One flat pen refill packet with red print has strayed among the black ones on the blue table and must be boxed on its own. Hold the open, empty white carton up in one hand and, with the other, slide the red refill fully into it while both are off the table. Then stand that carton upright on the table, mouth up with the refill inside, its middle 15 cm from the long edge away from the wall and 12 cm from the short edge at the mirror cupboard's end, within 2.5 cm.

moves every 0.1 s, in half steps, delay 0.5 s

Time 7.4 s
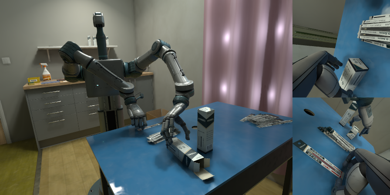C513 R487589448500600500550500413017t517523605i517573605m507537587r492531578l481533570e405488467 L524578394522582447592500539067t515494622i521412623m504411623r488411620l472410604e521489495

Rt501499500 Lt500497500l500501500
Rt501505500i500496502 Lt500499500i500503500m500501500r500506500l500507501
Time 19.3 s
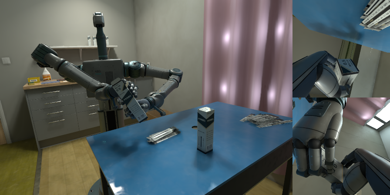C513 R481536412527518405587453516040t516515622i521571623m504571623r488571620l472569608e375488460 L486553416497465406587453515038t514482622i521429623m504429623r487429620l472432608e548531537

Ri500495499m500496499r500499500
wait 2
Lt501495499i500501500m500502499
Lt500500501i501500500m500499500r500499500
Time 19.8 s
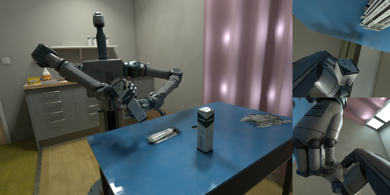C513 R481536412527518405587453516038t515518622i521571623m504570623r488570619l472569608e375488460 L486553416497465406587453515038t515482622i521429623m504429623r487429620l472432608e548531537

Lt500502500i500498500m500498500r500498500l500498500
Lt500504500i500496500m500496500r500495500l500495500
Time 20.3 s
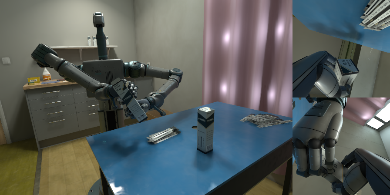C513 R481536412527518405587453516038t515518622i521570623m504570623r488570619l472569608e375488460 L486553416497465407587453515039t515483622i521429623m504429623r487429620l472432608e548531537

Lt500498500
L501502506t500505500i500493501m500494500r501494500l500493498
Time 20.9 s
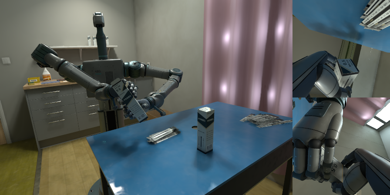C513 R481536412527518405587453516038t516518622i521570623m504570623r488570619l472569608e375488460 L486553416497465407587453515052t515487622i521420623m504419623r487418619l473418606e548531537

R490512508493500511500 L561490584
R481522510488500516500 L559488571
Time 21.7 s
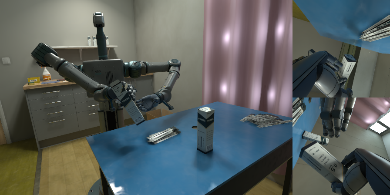C513 R477540414525513404592465519038t516518622i521571623m504570623r488570619l472569608e375486461 L501552439498465406587453516064t515492622i521413623m504413623r488412620l473412605e549513560

R472548516482500525500e516504500
R477550511487502520500e519512496
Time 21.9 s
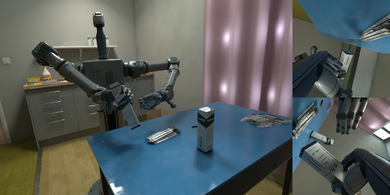C513 R474544416524509403595475521038t516518622i521571623m504570623r488570619l472569608e376485461 L503551441497465406587453515064t515492622i521413623m504413623r488412620l473412605e548512562

R490542506493502511500
R498528501
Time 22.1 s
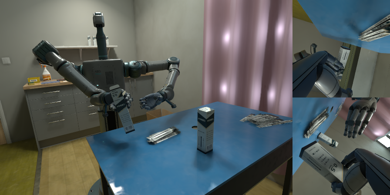C513 R471548418523504403597487522038t516518622i521571623m504570623r488570619l472569608e377484462 L503551441497465407587453515064t515492622i521413623m504413623r488412620l473412605e548512562

R500516500
R500506500
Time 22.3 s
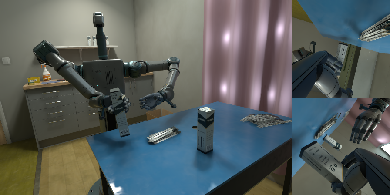C513 R468553419523499403597498523038t516518622i521571623m504570623r488570619l472569608e378484462 L503551441497465407587453515064t515492622i521413623m504413623r488412620l473412605e548512562

hold
L500500500
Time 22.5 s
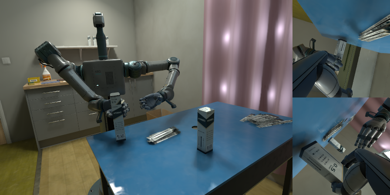C513 R466558420522498403597503522038t516518622i521571623m504570623r488570619l472569608e380486461 L503551441497465407587453515064t515492622i521413623m504413623r488412620l473412605e548512562

hold
hold
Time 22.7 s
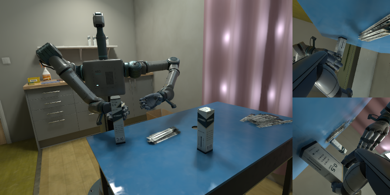C513 R466560420522497403597503522038t515518622i521571623m504570623r488570619l472569608e381488460 L503551441497465407587453515064t515492622i521413623m504413623r488412620l473412605e548512562

Rt500505500i500497500m500498500
Rt501500500i500501500m501500500r500499500
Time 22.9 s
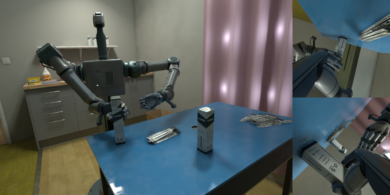C513 R466560420522497403597503522038t515518622i521571623m504570623r488570619l472569608e381488460 L503551441497465407587453515064t515492622i521413623m504413623r488412620l473412605e548512562

Rt500498500i500502500m500502500r500502500l500502500
Rt500496500i500504500m500504500r500505500l500505500
Rt500491499i500511500m500514499r500514500l500515498
R500500500t500492500i500512500m500514500r500514500l501514498
Rt500496500i500509500r500510500l500512497
hold
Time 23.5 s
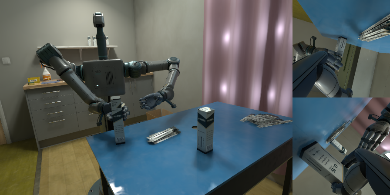C513 R466560420522498403597503522041t515516622i521572623m504572623r488571619l472570608e381488460 L503551441497465407587453515064t515492622i521413623m504413623r488412620l473412605e548512562

R498500510t500496500i500507500m500506500r500507500l500507498
R494500525l500505498
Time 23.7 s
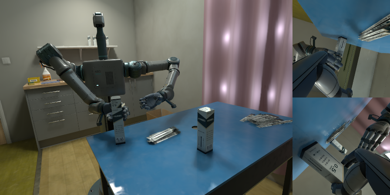C513 R466560420522498403597503522049t515512622i521576623m504577623r488576620l472576607e381488460 L503551441497465407587453515064t515492622i521413623m504413623r488412620l473412605e548512562

R490492545r500504500
R486478560e490480508
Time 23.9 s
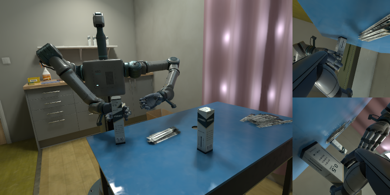C513 R466560420522498403597503522062t515508622i521584623m504585623r488585620l473585606e381488460 L503551441497465407587453515064t515492622i521413623m504413623r488412620l473412605e548512562

R484464568
R485454566
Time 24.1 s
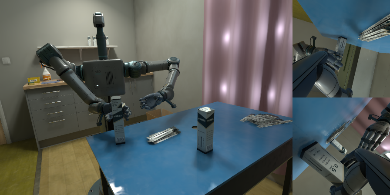C513 R466560421522498403597503522065t515507622i521587623m504587623r487588620l472588605e381488460 L503551441497465407587453515064t515492622i521413623m504413623r488412620l473412605e548512562

R488460551
R495480523
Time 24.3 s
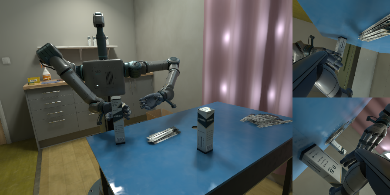C513 R465560425522498403597503522071t515505622i521591622m504591623r487591620l472591603e381486461 L504551441497465407587453515064t515492622i521413623m504413623r488412620l473412605e548512562

R499496504
hold
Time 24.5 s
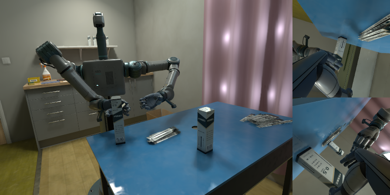C513 R463556433522498403597503522072t515504622i521591622m504591623r487591620l472592603e380483462 L504551441497464407587453515064t515492622i521413623m504413623r488412620l473412605e548512562

hold
hold
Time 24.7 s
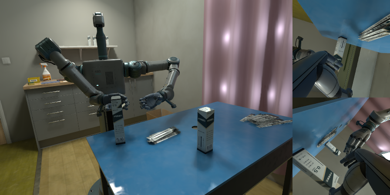C513 R462551439522498403597503522072t515504622i521591622m504591623r487591620l472592603e379479465 L503551441497464407587453515064t515492622i521413623m504413623r488412620l473412605e548512562

hold
hold
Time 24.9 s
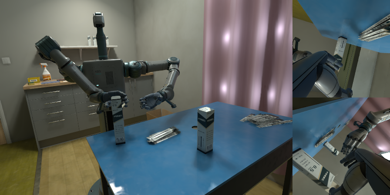C513 R462551440522498403597503522072t515504622i521591622m504591623r487591620l472592603e379479465 L503551441497465407587453515064t515492622i521413623m504413623r488412620l473412605e548512562

hold
hold
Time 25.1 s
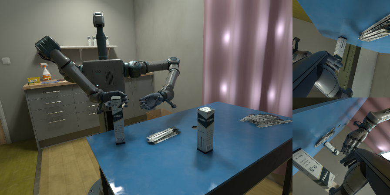C513 R462551440522498403597503522072t515504622i521591622m504591623r487591620l472592603e379479465 L503551441497465407587453515064t515492622i521413623m504413623r488412620l473412605e548512562

hold
hold
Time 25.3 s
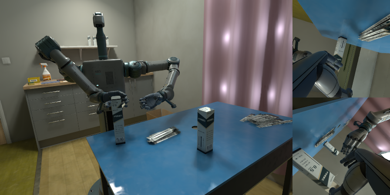C513 R462551440522498403597503522072t515504622i521591622m504591623r487591620l472592603e379479465 L503551441497465407587453515064t515492622i521413623m504413623r488412620l473412605e548512562

hold
hold
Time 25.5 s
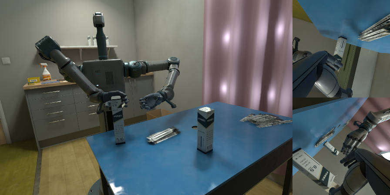C513 R462551440522498403597503522072t515504622i521591622m504591623r487591620l472592603e379479465 L503551441497465407587453515064t515492622i521413623m504413623r488412620l473412605e548512562

hold
hold
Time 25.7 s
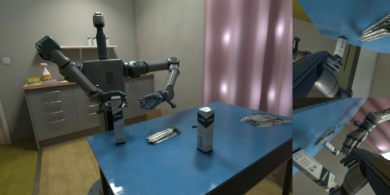C513 R462551440522498403597503522072t515504622i521591622m504591623r487591620l472592603e379479465 L503551441497465407587453515064t515492622i521413623m504413623r488412620l473412605e548512562

hold
hold
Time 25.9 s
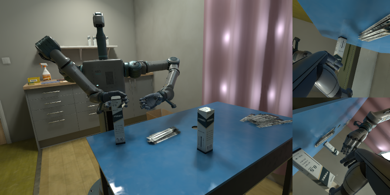C513 R462551440522498403597503522072t515504622i521591622m504591623r487591620l472592603e379479465 L503551441497465407587453515064t515492622i521413623m504413623r488412620l473412605e548512562

done
